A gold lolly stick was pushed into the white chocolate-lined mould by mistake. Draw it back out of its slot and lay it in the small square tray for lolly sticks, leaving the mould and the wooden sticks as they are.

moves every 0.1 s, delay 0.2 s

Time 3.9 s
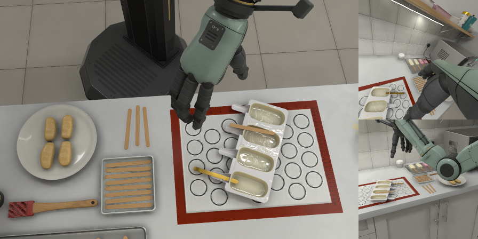C567 R519651326515598486429500429115t519487648i527625649m505626650r484626645e485647412

hold
Rm500498500
Ri497500500m500477498r500488501
Ri495500500m501448482r500451492
Ri493500499m502435455r502429465
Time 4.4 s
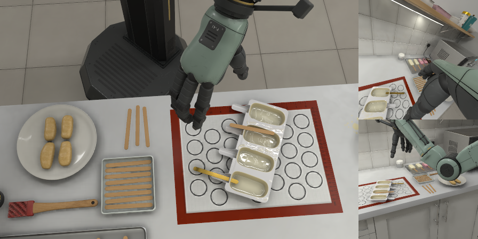C567 R519651326515598486429500429115t519487648i527625649m505620650r484624646e485647412

Rm502452449r503438437
Rm502478463r503470443
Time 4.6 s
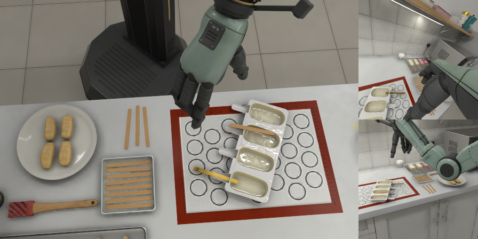C567 R519651326515598486429500429093t519487648i523624649m506574632r483578637e485647412

hold
Rm501498492r500500491
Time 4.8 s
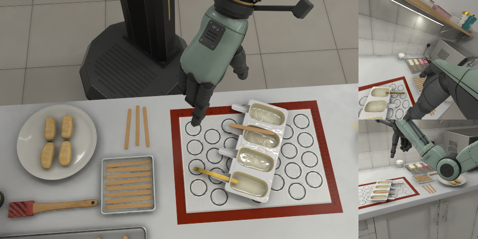C567 R519651326515598486429500429081t519487647i520621650m507554599r487548589e485647412

Ri499500500m500500494r500500498
R499503499499499499500t500503501i500497500
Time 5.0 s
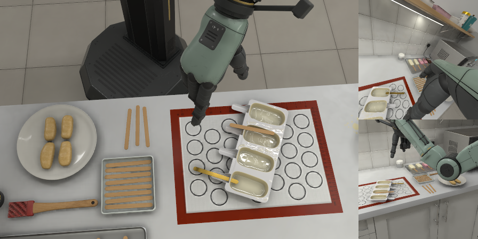C567 R519651326515598486429500429081t520487647i520621650m508552594r486548581e485647412

R497509497498498498500t500507501i500494500
R494516495497497498500t500510501i500491500
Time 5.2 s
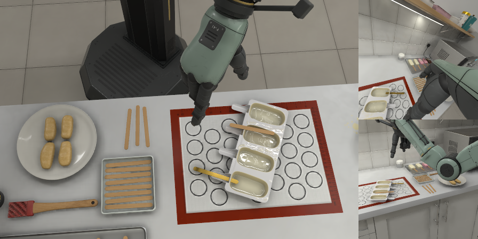C567 R519651326515598485430500429080t520487648i519620650m508553590r486548580e485647412

R492523493496496497500t500511501i500491500
R490529491495495496500t500511500i500490500
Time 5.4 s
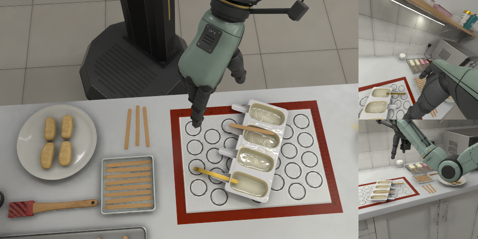C567 R518654324517597483431499427071t520494649i520614650m508553590r486548580e482650414

R489533490494494495500t500511500i500489498
R489536489494493495500t500510500i500489492
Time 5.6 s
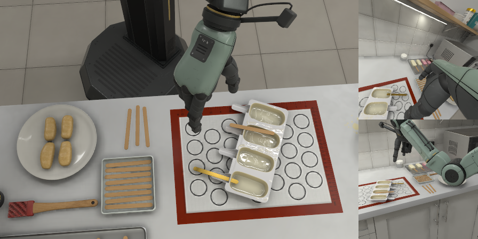C567 R516661322520596481434499425061t520500649i520608650m508553590r486548580e478655416

R488536488495493495500t500508497i501489486
R488536488496493495500t500509491i502491483
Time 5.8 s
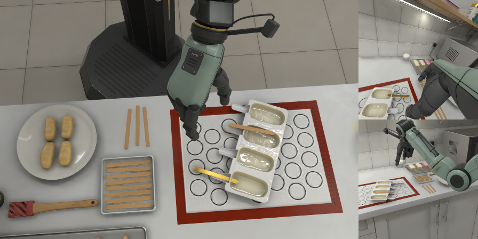C567 R514669320525594478438498421050t520507649i520599648m508553590r486548580e472661420

R488537487496494496500t501510485i502491488
R488537487497494496500t502510482i502491494
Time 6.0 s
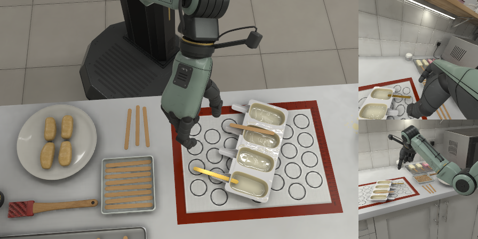C567 R511676317529593477443498418041t520513646i521592636m508553590r486548580e467665422

R488537487498493496500t502509488i502490499
R488536488498493496500t501509494i501493500
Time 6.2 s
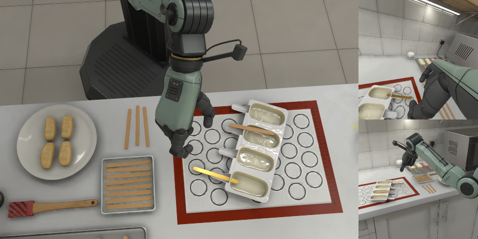C567 R509684314533591476446497416031t521520635i522587631m508553590r486548580e463668424

R490532488498494497500t500510499i500495500
R491527490499495497500i500496500
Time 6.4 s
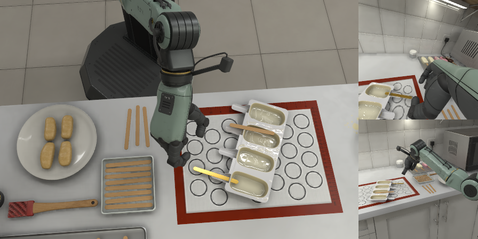C567 R507691312536591477450498413025t522524630i523582631m508553590r486548580e461669425

R493522492500496497500t500505500
R494517494500497498500t500501500
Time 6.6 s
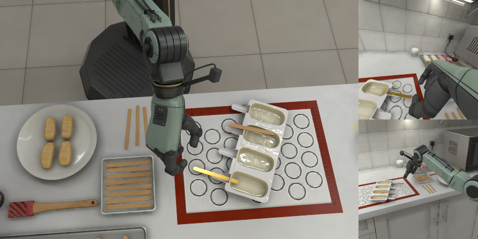C567 R505699309540589478455498411016t522531629i523579631m508553590r486548580e457670426

R496512496499498499500t500501499
R497507498t500503500
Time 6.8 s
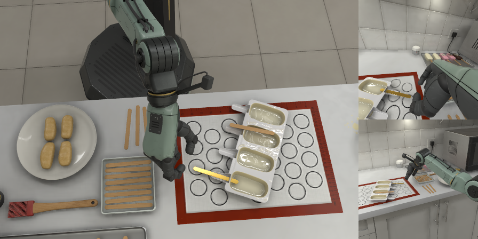C567 R504703308542589479457499410013t522533629i523578631m508553590r486548580e455671426

R499503499t500500499i500498499
R500500500500500500500t501502499i501496499m500500498r500500498
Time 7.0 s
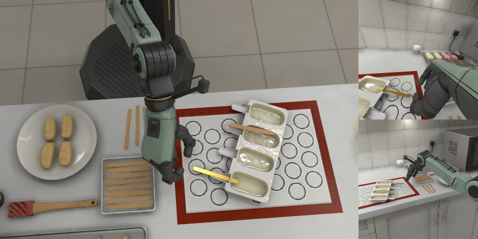C567 R503704307542588479458499409013t522533629i523577631m508553590r486548580e455671426

Rt500502500i500499500m500499500r501500500
Rt500502500i500499500m500500499r500500499
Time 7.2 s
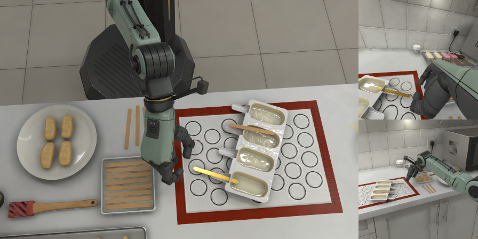C567 R503705307542588479458499409011t522534628i524576630m508553589r486548580e455671426

R505503499i500502500m500500501r500500501
R512509497i500501500
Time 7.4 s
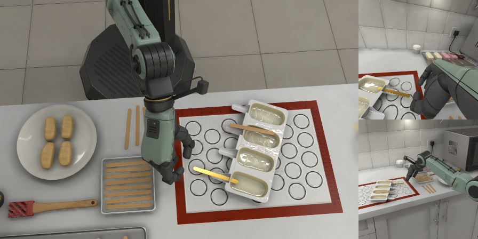C567 R503704307542588479458499409009t522536629i524575630m508552589r487548579e455671426

R519513496
R522516496
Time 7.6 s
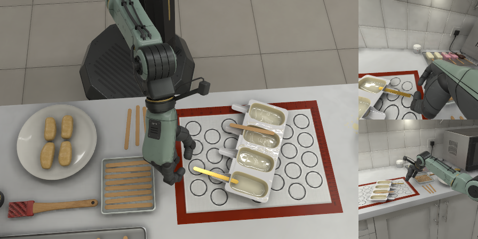C567 R505706307542588479458499409009t522536628i524576630m508552589r487548580e456670425

R520514496500499500500
R514512498
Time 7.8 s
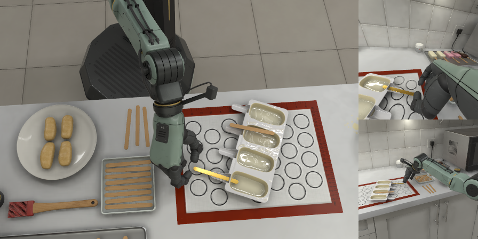C567 R510710305542588479458499409009t522536628i524576630m508553589r487548580e458669424

R509509499
R507508499
